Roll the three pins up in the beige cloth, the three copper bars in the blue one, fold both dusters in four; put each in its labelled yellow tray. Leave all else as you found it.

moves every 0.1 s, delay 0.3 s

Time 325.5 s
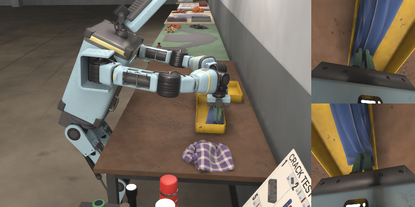C522 R575674620500600500599500489007e512612575 L579676658500600499401500512009e531620720

hold
hold
hold
hold
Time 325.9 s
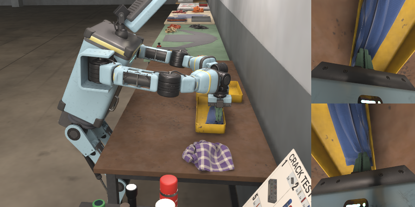C522 R576674619500600501599500489002e513612576 L580676658500600499401500512002e531620718

R501501500 L502501500
R501497500 L502497500
R500492500 L501492500501499500500
R499487500499501500500 L499487501
R495487501 L496487500
R492489502 L494489501
R490492501500500501500 L492492501
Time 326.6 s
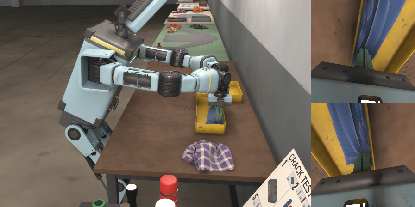C522 R576672619500600500599500489002e513611576 L580674658500600500401500512002e531619718

R488494501 L491494502
R487496503 L489496502
R487498503 L489497502
R486499502 L489498501
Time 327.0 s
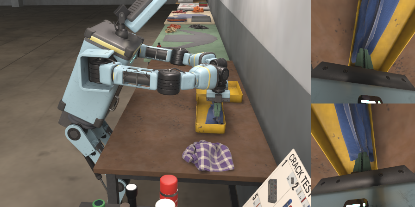C522 R573667620500600499599500488002e512608573 L578669658500600500401500511002e532618721

R486500502 L488500501
R486501502 L488501501
R486502503 L488502501
R486503502 L488503502
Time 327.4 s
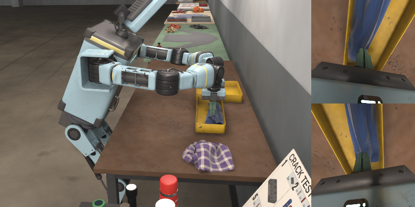C522 R567666621500600499599500488002e510608570 L573668659500600500401500511002e532618725

R486503502 L488503502e500500508
R489502502 L490502501e500499506
R493501501 L493501501
R496501501 L496501501
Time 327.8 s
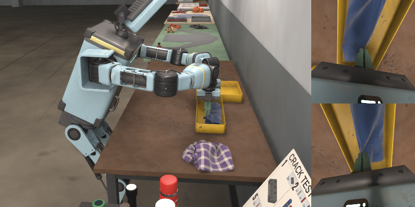C522 R561667622500600499599500488002e508608566 L568668659500600500401500511002e532620728

hold
hold
hold
hold
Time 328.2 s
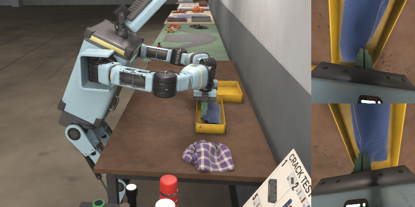C522 R558667622500600499599500488002e507608565 L565669660500600500401500511002e532620730

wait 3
R498501500 L498501500
R497501500 L496502500
R496502500 L494503501
R495503501501500500500 L493503501
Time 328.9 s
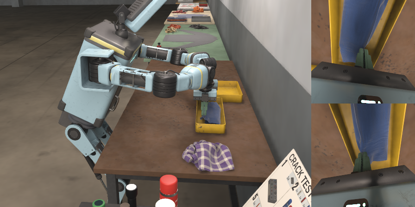C522 R558667622500600499599500488002e507608565 L565669660500600500401500511002e532620730

R494505501 L494504501
R495505501 L494505501501501500500
R496507500 L496507501
R497508500 L497508500500500500500
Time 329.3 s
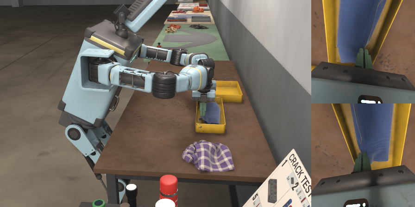C522 R556669623500600500599500488002e507609564 L562670660500600500401500511002e532621731

R498508500 L499508500
R499507500 L500507500
R500507500 L500508500
R501507500 L501508499
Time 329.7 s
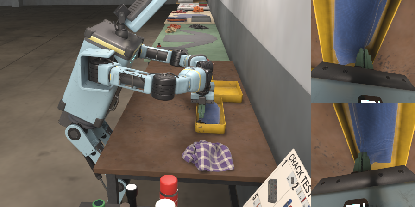C522 R555672623500600500599500488002e506610563 L561673660500600501401500512002e531623732

R502508500 L502507499
R502507500 L503507500
R501506500 L503506500
R501504500 L502504500
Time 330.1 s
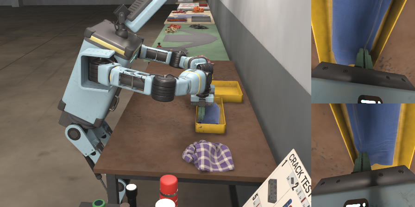C522 R555675623500600500599500488002e506612563 L561676660500600500401500512002e531625732

R501503499
hold
hold
R500501500
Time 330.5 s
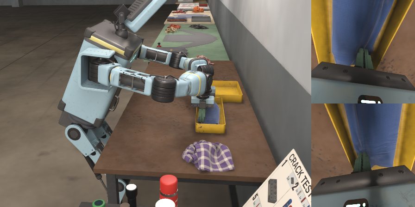C522 R555677623500600500599500488002e507613564 L562678660500600500401500512002e531625731

R500501500500500500514 L500501500500500500507
R499501500500500500506 L499501500
R499501500500500500505 L498502500500500500510
R498500500 L497501500
R498500500500500500504 L496500501500500500505
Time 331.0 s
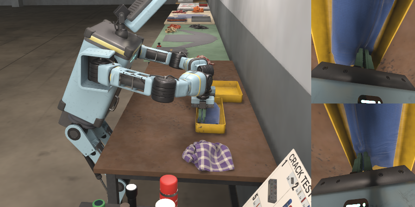C522 R555677623500600500599500488011e507613564 L562678660500600500401500512008e531625731

R498500500 L496500501
L497500500
hold
hold
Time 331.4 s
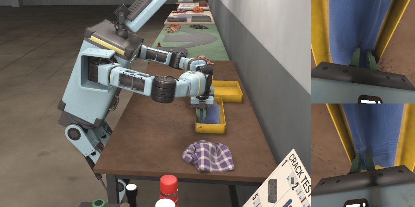C522 R555677623500600500599500488015e506613563 L561679660500600500401500512020e531626732

hold
R500497500 L500497500
R500493500 L500493500
R501488500 L501488500
R503486500500500500509 L502486500500500500508
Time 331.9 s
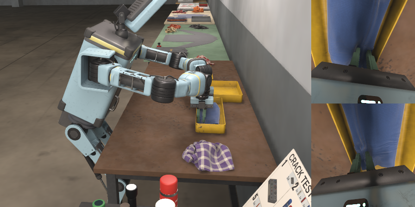C522 R555677623500600500599500488015e506613563 L560679660500600500401500512020e531626732

R507487499 L506486500
R510489499500500500521 L509489500500500501516
R513493500 L512493501
R514496500499500500515 L514496501500500500513
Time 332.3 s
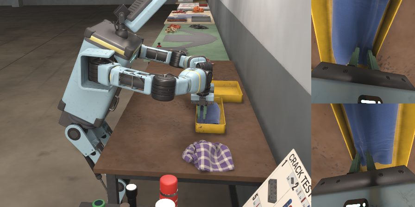C522 R555672623500600500599500488024e506611563 L561673660500600500401500512028e531624732

R515499499 L515498500
R516501498500500500515 L515500500500500499514
R516503498 L515502500
R514503498500500500508 L514504499500500500508
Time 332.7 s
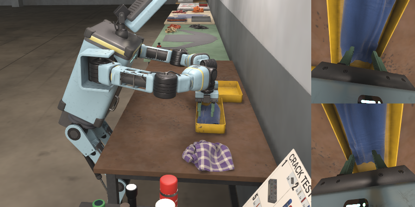C522 R561669623500600500599500488053e508610566 L566671661500600500401499512053e532622730

R511503499 L511504498
R508503499 L507502499
R505502499 L503501500
hold
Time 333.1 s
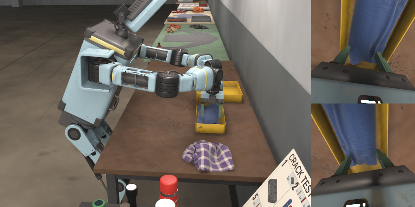C522 R567670622499600500599501488074e510610570 L572672660500600500401500512074e532621727

hold
L500500500
hold
hold
R499501500500500500504 L501502500500499500503
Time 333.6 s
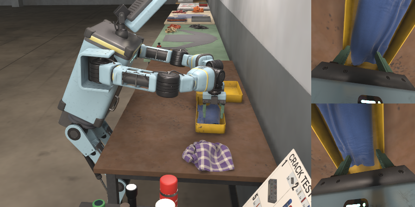C522 R569671622500600500599500488074e511611572 L574672660500600500401500512074e532621725

R498503501500500500509 L501504499500499500504
R498507501 L501508499
R498509500 L501509500
R499510500 L501510500
R500510500 L501510500
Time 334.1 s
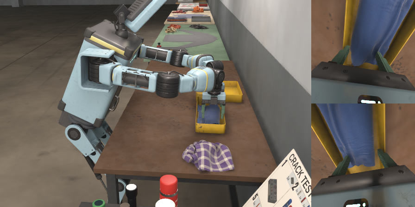C522 R569672622500600500599500488083e511611572 L574673660500600500401500511078e532621725

R500511500500500500500 L500511500
R500512500 L500512500
L500512500
R501501500 L499512501
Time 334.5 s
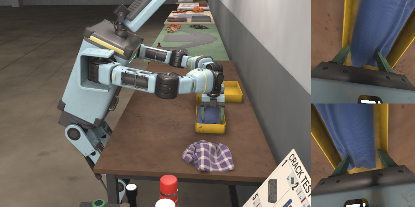C522 R568674622501600500599499488083e510612571 L574675660502600500401502511078e531622725

hold
hold
hold
hold
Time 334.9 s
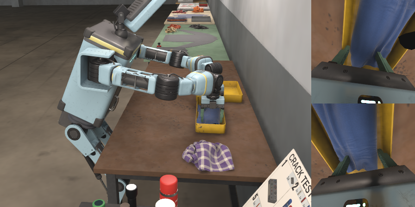C522 R568677622500600500599500488083e510614572 L574676660503600500401503511078e531623725

R503500499
hold
R503501500
R502501500
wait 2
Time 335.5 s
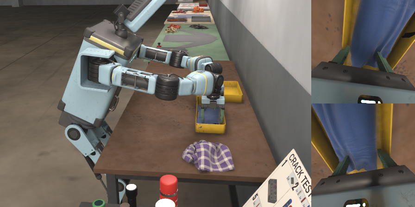C522 R568677622500600500599500488083e511614572 L575676660503600500401503511078e531623725

L499505500
L499499501500500504497e501495499
L498498501500500501500
L497500500500500499500
L498500500500501499500
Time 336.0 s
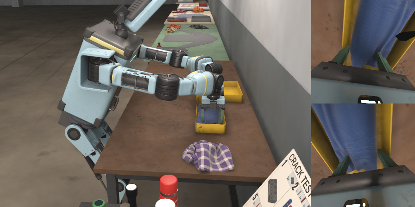C522 R568677622500600500599500488083e511614572 L574676660502600500401502511077e531623725

hold
L500500500500500500500
hold
hold
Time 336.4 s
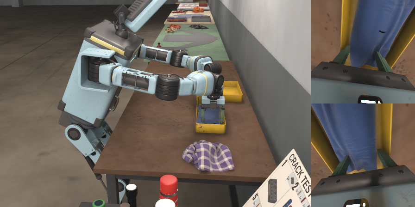C522 R568677622500600500599500488083e511614572 L574675660503600499401503512075e532622727

hold
hold
L501501500
hold
L501501500
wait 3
L500502500
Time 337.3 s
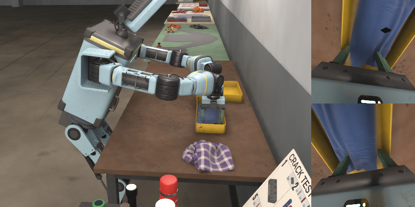C522 R568677622500600500599500488083e511614572 L574675660503600499401503512075e531622727

L500503500
L500505500
L500505500
L500506500
L500508501
L500500500
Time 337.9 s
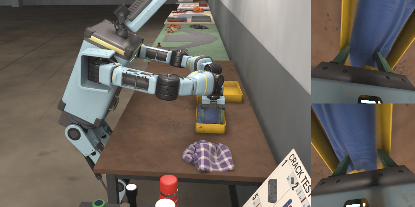C522 R568677622500600500599500488083e511614572 L574676660503600499401504512075e531622727

hold
L500501500500500501500
hold
hold
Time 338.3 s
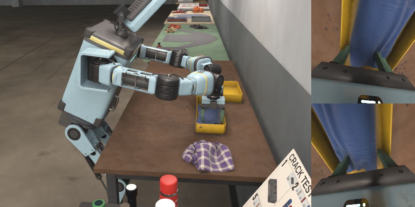C522 R568677622500600500599500488083e511614572 L574676660505600499401505512075e531622727

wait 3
L499502501
L498502501
L496502501
L495503501
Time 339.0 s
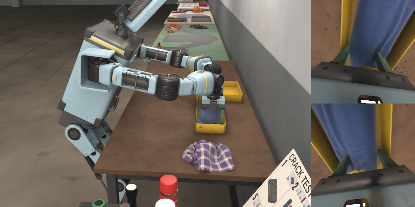C522 R569677622500600500599500488083e511614572 L574676660504600499401504512075e531622727

L494503501
L494503500
L494503500
L494503500
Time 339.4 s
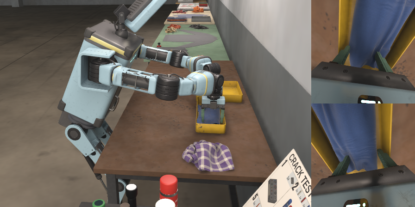C522 R569677622500600500599500488083e511614572 L573676660505600499401505512075e531623728

L494503500
hold
hold
L498503500
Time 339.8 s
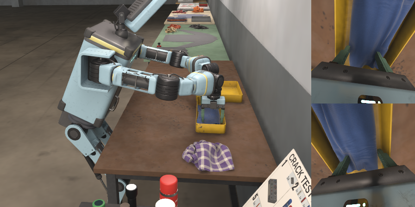C522 R569677622500600500599500488083e511614572 L571676661505600499401505511075e531623729

hold
R500500500 L499500500501500503500
R499500500 L500497499501501505500
R498500500 L503497499
L506498499500500503503
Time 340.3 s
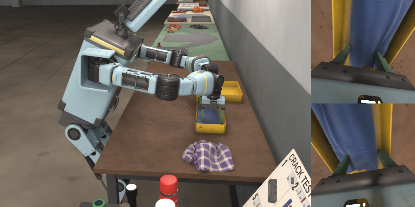C522 R569677622500600500599500488083e511614572 L570676661505600499401505511075e531623730

L506501498500500502500
L505504498
L503504499
L501502500
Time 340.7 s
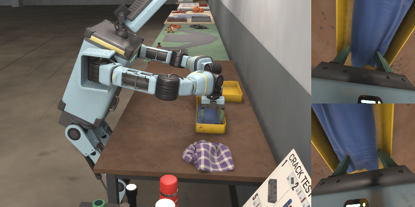C522 R568677622500600500599500488083e510614571 L572676660499600500401499512078e531622727

hold
hold
hold
hold
hold
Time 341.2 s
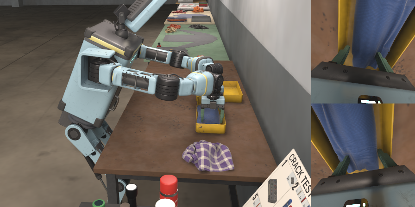C522 R568677622500600500599500488083e510614571 L573677660499600500401499512078e531623725

hold
R499500500
R499500501
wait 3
L500501500
L500503500
L500505500
L500505500
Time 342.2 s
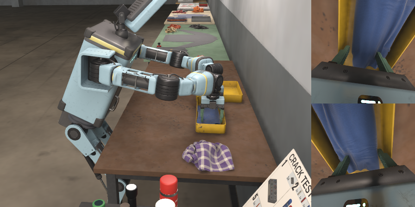C522 R568677622500600500599500488083e510614571 L573677660499600500401499512078e531623725

L500505500
L501504500
L501503500
L500502500
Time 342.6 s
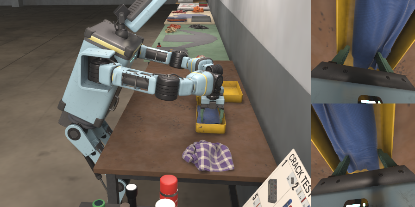C522 R568677622500600500599500488083e510614571 L573678660499600500401499512078e531623725

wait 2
R500501500
R500502500 L500503500
R500503500
R500504500
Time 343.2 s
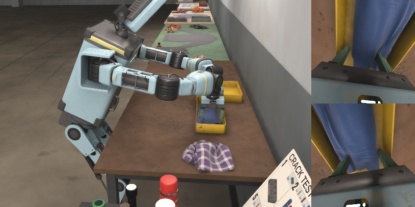C522 R568677622500600500599500488083e510614571 L573679660498600500401498512078e531624725

R500504500
L501504500
hold
R500504499500500500500
hold
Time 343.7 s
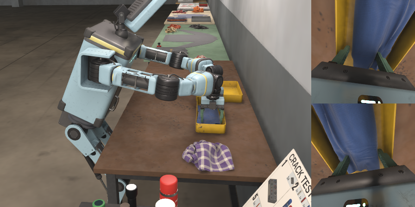C522 R568677622500600500599500488083e510614571 L573679660498600500401498512078e531624725

hold
R502504499500500500490 L500503500500500499493
R504504499500500500490 L500503500500500499487
R506504499500500499490
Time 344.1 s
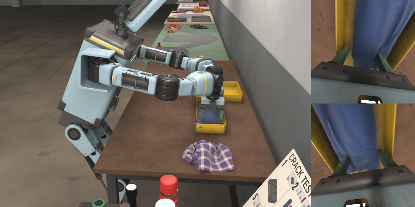C522 R568678622500600500599501488083e510614572 L573679660498600500401498512078e531624724

R505504499500500499490 L501503501
R504504499500500499490
R502504499499500499490 L501504501500499500490
R501504499499500499490 L501504501501499500490
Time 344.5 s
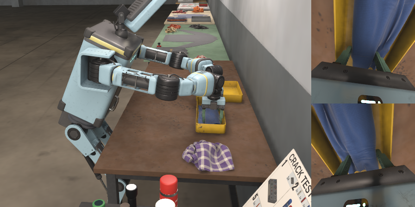C522 R569678622499600500599501488074e511614572 L572679660498600500401498513066e531624725

R501504499500500499490 L501503501501500499490
R501504499500500499490 L501503501500500499490
R501504499500500499490 L501504501500500499490
hold
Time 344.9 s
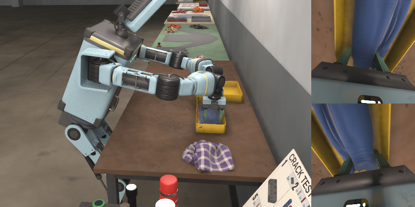C522 R569678622499600500599501489063e511614573 L572679660498600500401498512063e531624725

hold
hold
hold
R501503499 L501502500
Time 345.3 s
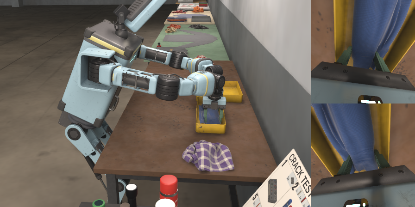C522 R569678622499600501599501489063e511614573 L572679660498600500401498512063e531624725

R501501499 L501500500
R501499499 L501498500
R501496499 L501496501
R501492499499501497500 L501491501500500497500
R501487499499501494500 L500487501499500494500
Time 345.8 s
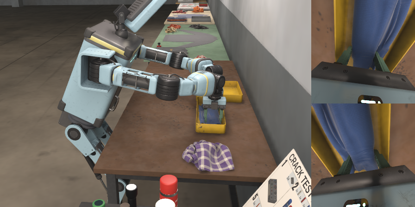C522 R569678622499600500599501489063e511614573 L572679660498600500401498512063e531624725

R500483499499500491500 L500484500499500491500
R500483499498500489500 L500483500499500489500
R502482499498501488500 L501483500499500488500
R503482500499501489500 L502484501499500489500
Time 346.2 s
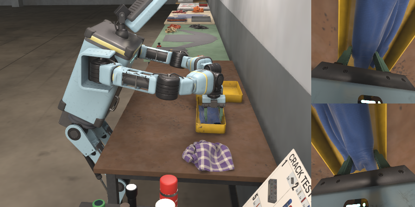C522 R570675622505600500599495489062e510613571 L573676660504600499401504512062e531623727

R503484500500501492500 L502485500499500492500
R502488499500501494500 L501488500499500494500
R498494500 L497494500
R493499500 L493500501
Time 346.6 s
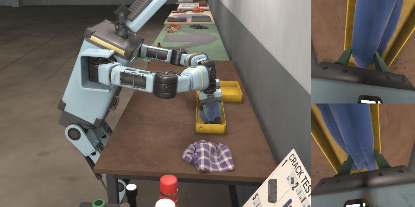C522 R571668622522598497597478489062e508609566 L574669660521598498403521512062e532621732

R489504501 L490504502
R487507502 L489508502
R486510502500501504500 L488511502501500504500
R486512501501500508500 L489512502501500508500
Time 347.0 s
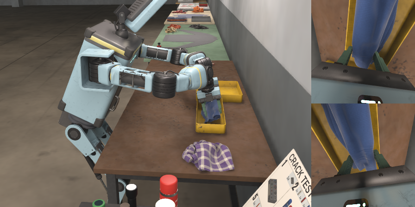C522 R569667622526597497596474489062e507608564 L572668660524597497404524511062e532621734

R489513501502500511500 L492512501501500511500
R491513501502500513500 L494513501502499513500
R494511501501500513500 L496511501502499512500
R495509501501499511500 L497508501502499511500
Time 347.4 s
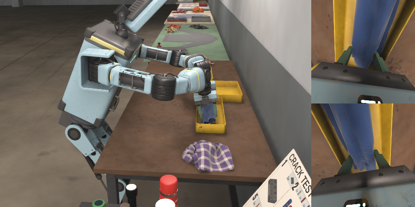C522 R564672622518598498598482488062e506611563 L568673661516599498402516513062e531623735

R496507500501499506500 L498506501
R498506500500499502500 L500506500
R498506500 L500506500500499500500
Le500500501
